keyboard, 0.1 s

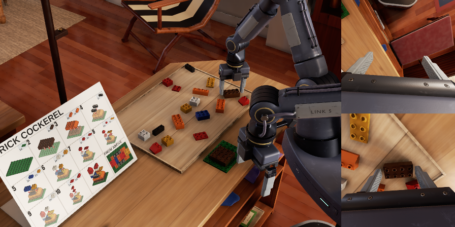R 256 1050 1425, 0 100 0, 98 0 18, 74. L 214 816 751, 0 100 0, 38 0 -92, 110. Base. Camera 1084, 1 64 77, 100 -1 0

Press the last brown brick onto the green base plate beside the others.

R> f1
